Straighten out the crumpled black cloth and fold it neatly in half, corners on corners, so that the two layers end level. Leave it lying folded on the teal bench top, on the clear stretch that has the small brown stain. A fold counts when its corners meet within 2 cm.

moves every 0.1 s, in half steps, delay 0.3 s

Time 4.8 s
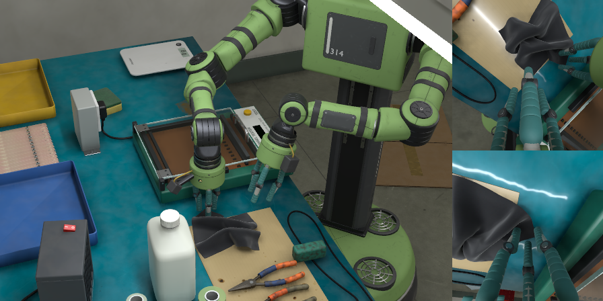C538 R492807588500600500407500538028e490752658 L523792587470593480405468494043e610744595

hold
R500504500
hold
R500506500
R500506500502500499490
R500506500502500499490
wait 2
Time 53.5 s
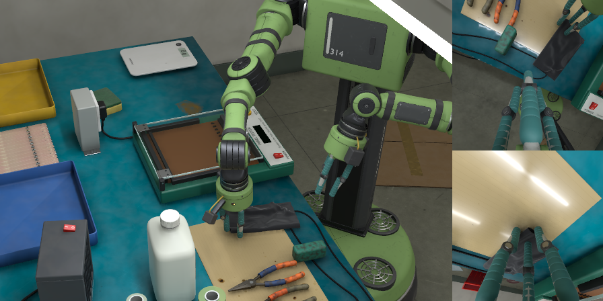C538 R510806573505600507400505508029e516742638 L560780579468593481408475529030e648735588

L500500500
R500504500
R500506500500500500492
hold
R502508499
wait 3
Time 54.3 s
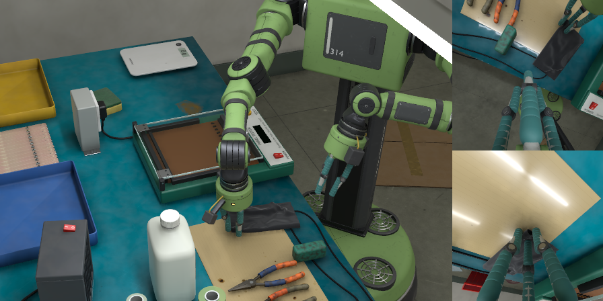C538 R510806573505600507400504508021e517742638 L560780579468593481408475529030e648735588

hold
hold
hold
R503508501
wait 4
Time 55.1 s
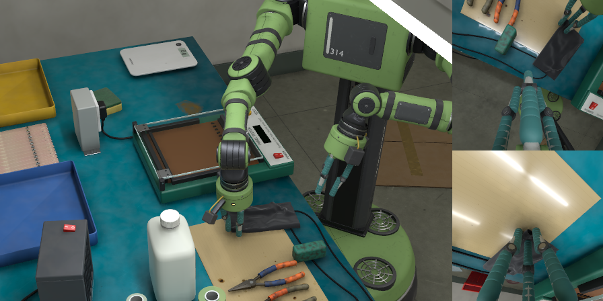C538 R510807573505600507400504508021e516743638 L560780579468593481408475529030e648735588

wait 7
R500510500
hold
R500508500
L499502498
hold
hold
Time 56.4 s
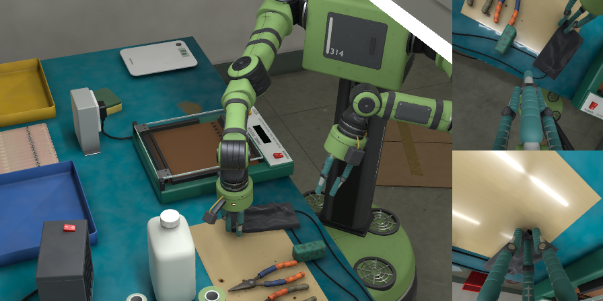C538 R510807573505600507400504508021e517742638 L561780579468593480408475529030e648735588

hold
hold
hold
hold
R500510500
hold
R500508500
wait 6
R500510500
hold
R500508500
hold
hold
hold
hold
hold
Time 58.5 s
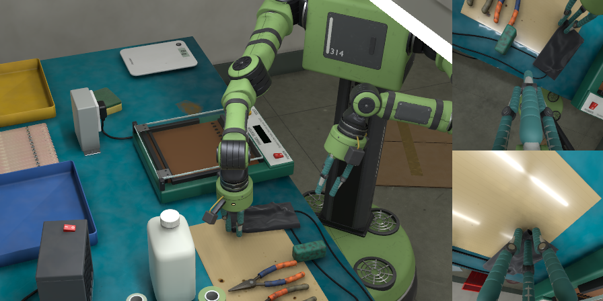C538 R510807573505600507400504508021e517742638 L561780579468593481408475529030e648735588

hold
R500510500
R500510500502500499495
hold
R502508499
R503508501
R503508501500500500494
hold
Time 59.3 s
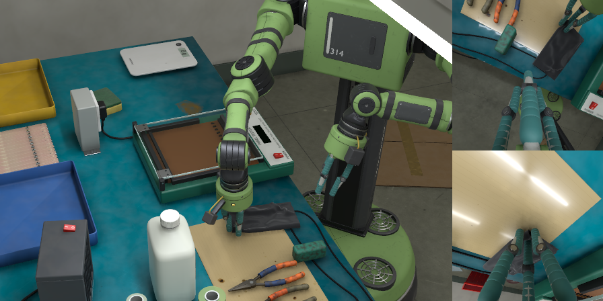C538 R510807573505600508400504508016e518742637 L561780579468593480408475529030e648735588

R499508503500500500495
R498508501502500499495
R500508500
R500508500500500500500
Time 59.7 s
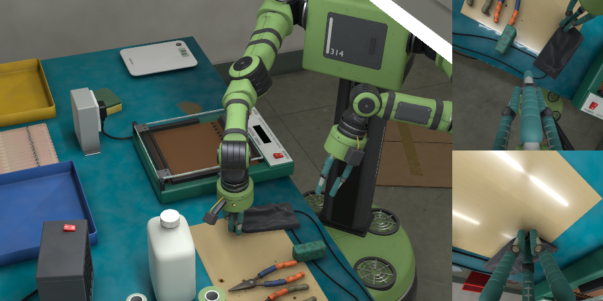C538 R510807573505600507400504508006e517742638 L561780579468593481408474529030e648735588

R500508500
hold
hold
hold
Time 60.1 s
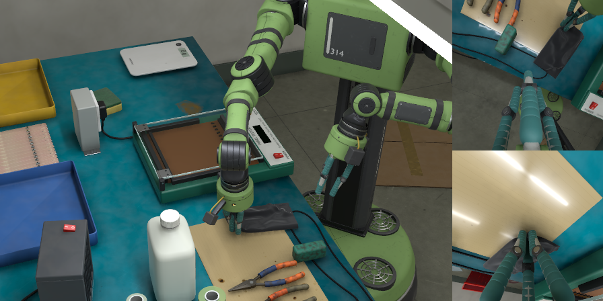C538 R510807573505600507400504508006e517742638 L561780579468593481408475529030e648735588

hold
hold
hold
R500510500
hold
R500508500
hold
hold
hold
R500510500
hold
R500508500
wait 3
R500510500
hold
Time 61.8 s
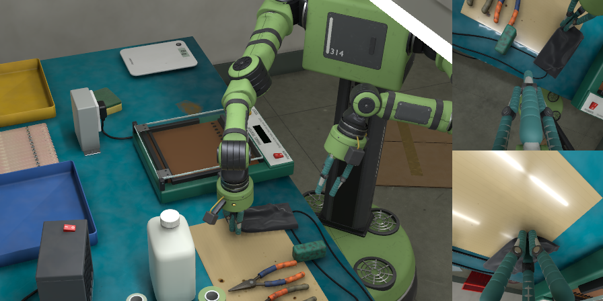C538 R510807573505600507400504508006e517742638 L561780579468593480408475529030e648735588

hold
R500508500
hold
hold
hold
hold
hold
R498510501
hold
hold
hold
hold
hold
hold
R500508500
hold
hold
hold
hold
hold
R498510501
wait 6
R499500498497500504500
R497496499492500506500
R497490499488500511500
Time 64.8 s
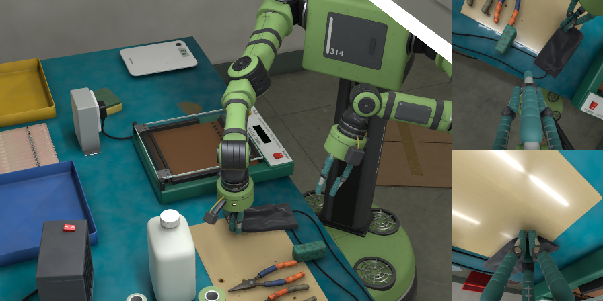C538 R510807573505600507400504508006e517743638 L561780579468593481408475529030e648735588

R498484501484500513500
R502480504485500514490
R502480504486500516500
R500480504486500516500
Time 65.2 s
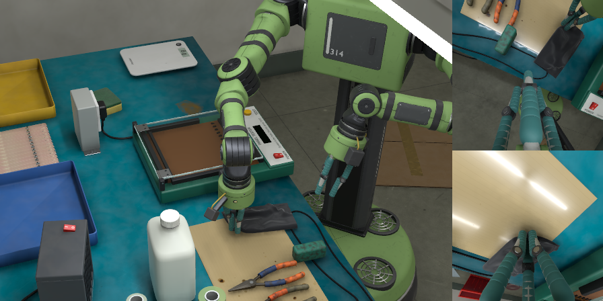C538 R510805573499600501400499508006e508746643 L560780579468593481408475529030e648735588

R499482503486500516500
R497482504486500516500
R499482503486500516500
R498480505487500518500
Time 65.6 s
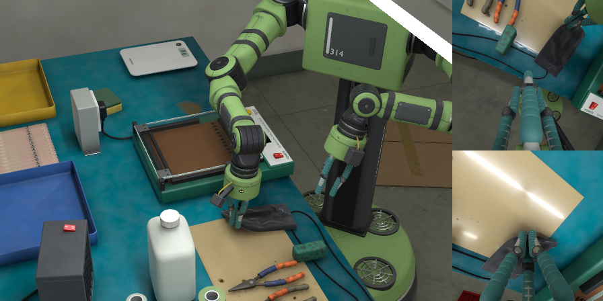C538 R510801574488599491401489508005e501748647 L560780579468593481408474529030e648735588

R498478505487500518500
R498476505487500518500
R498476505486500516500
R498476505487500518500
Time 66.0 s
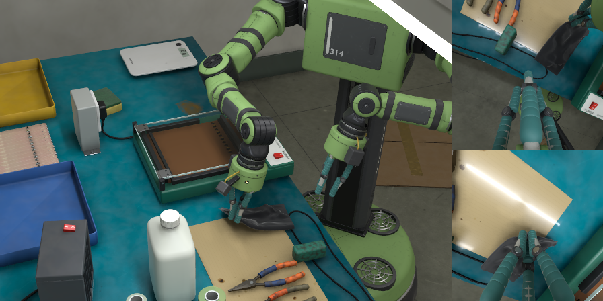C538 R509798575478596482403479510005e497748650 L560780579468593481408475529030e648735588

R497476506487500518500
R498476505486500516500
R498480505489500513500
R499486503493500508500
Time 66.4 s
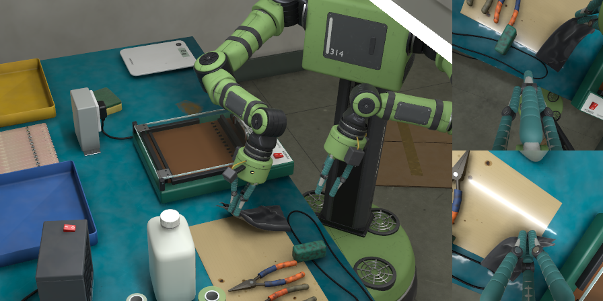C538 R509793575467591474406469512005e495747652 L560780579468593481408475529030e648735588

hold
R500498500
hold
hold
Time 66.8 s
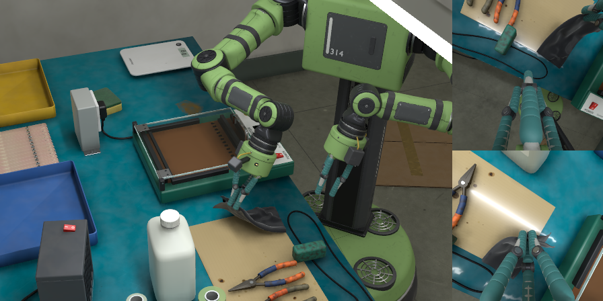C538 R509790576462587469408464514005e493747653 L560780579468593481408475529030e648735588

R500498500 L500498500
R500490500498500501500e501492502 L500488500e500488500
R500476500e501478502 L500476500e500474500
R500460500e500462500 L500460500e500460500
R500450500e499452498 L501450502e500454500
R500442500e499448498 L500440500e499448498
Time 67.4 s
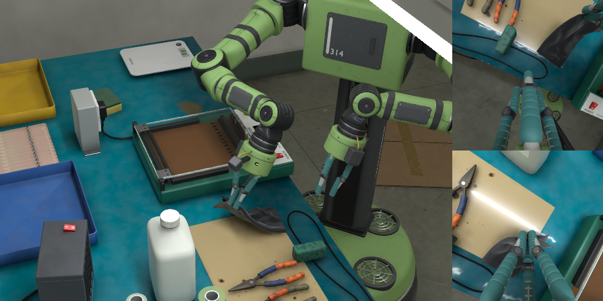C538 R509789576461587469408464514005e494745653 L560779579468593481408475529030e648733588

R500444500e499450498 L500444500e500448500
R500452500e500454500 L500452500e500454500
R500452500e500452500 L500454500e500454500
R500454500e500452500 L500454500e500454500
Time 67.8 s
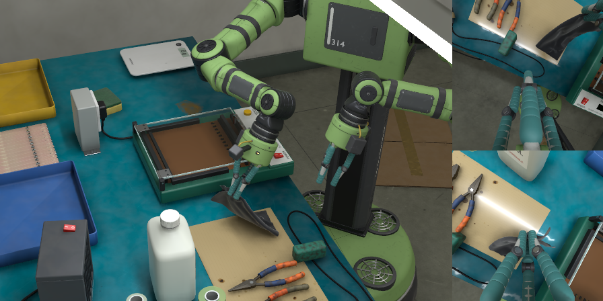C538 R509780576461587469408464514005e493736653 L560769579468593481408474529030e648724588

R500452500e500452500 L500452500e500452500
R500454500e500454500 L500452500e500452500
R500454500e500454500 L500454500e500454500
R500456500e500454500 L500456500e500454500
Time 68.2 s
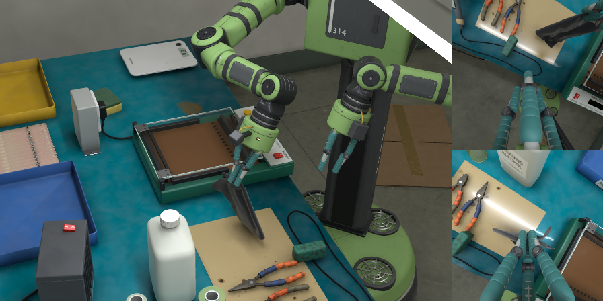C538 R509771576461587469408464514005e493727653 L560761579468593481408475529030e648716588

R500456500e500454500 L500456500e500454500
R500454500e500454500 L500454500e500454500
R500454500e500454500 L500454500e500454500
R500454500e500454500 L500454500e500454500
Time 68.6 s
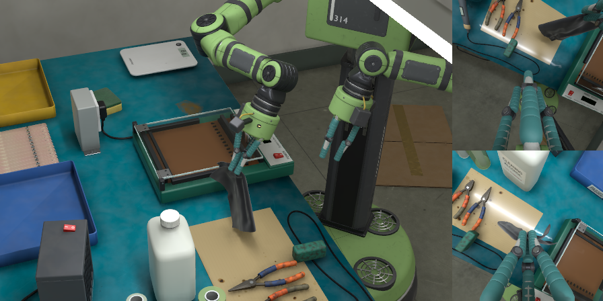C538 R509762576461587469408464514005e493719653 L560752579468593481408475529030e648707588

R500454500e500456500 L500456500e500454500
R500460500e500460500 L500462500e500458500
R500472500e501466502 L500472500e501466502
hold
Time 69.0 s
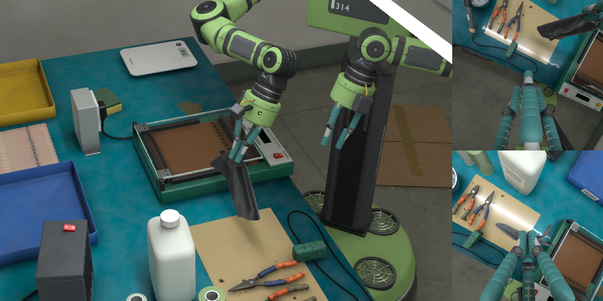C538 R509754576461587469408464514005e493710653 L560743579468593481408475529030e648699588

hold
hold
hold
hold
